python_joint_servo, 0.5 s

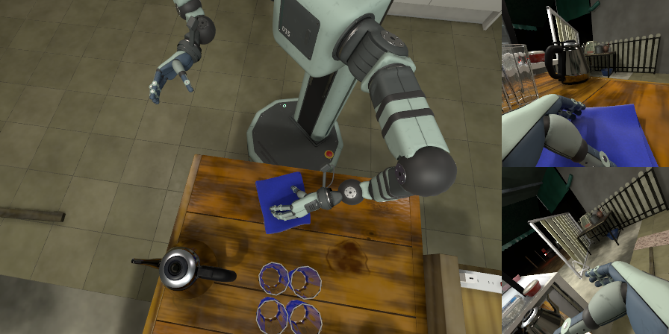R joints 137 13 7 137 -55 59 21, 495 -43 987, 45 89 -10, 87 -46 -14, 81, tips 13 -10 103, 18 89 104, 3 90 105, -11 90 102. L joints 114 55 -26 118 -70 8 -50, 381 303 741, 24 -67 -70, -97 -20 -15, 81, tips 12 11 103, 18 -89 104, 3 -90 105, -11 -90 102. Torso joints 620. Camera 572 418 1548, -20 -30 -93, -81 59 -2
right.servo_j([2.399, 0.231, 0.130, 2.392, -0.966, 1.030, 0.364])
right.gripper.move(0.081)
right.move_thumb(0.013, -0.010, 0.103)
right.move_index(0.018, 0.089, 0.104)
right.move_middle(0.003, 0.090, 0.105)
right.move_ring(-0.011, 0.090, 0.102)
left.servo_j([1.985, 0.955, -0.462, 2.067, -1.223, 0.138, -0.877])
left.gripper.move(0.081)
left.move_thumb(0.012, 0.011, 0.103)
left.move_index(0.018, -0.089, 0.104)
left.move_middle(0.003, -0.090, 0.105)
left.move_ring(-0.011, -0.090, 0.102)
torso.move(0.620)

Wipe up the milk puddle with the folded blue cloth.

right.servo_j([2.393, 0.230, 0.131, 2.387, -0.967, 1.031, 0.364])
left.servo_j([2.073, 1.048, -0.513, 1.973, -1.160, 0.130, -0.773])
left.move_thumb(0.009, 0.013, 0.102)
left.move_middle(0.003, -0.089, 0.105)
left.move_ring(-0.012, -0.088, 0.103)
torso.move(0.621)
